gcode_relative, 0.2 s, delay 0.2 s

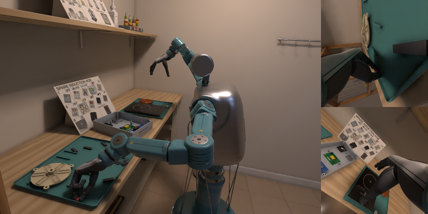R 424 -121 330, 0 0 -100, 100 0 0, 96, tips 15 -12 123, 21 106 124, 4 106 125. L 463 675 17, -5 71 -71, -100 -7 0, 0, tips 15 -36 124, 16 -57 125, 6 -44 69. Base. Camera 82 1102 529, 24 -92 -32, -96 -27 6

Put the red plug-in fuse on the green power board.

T2 G91 G1 X2.3 Y-12.8 Z11.7 A-6.0 B-1.2 C1.5 S0.5
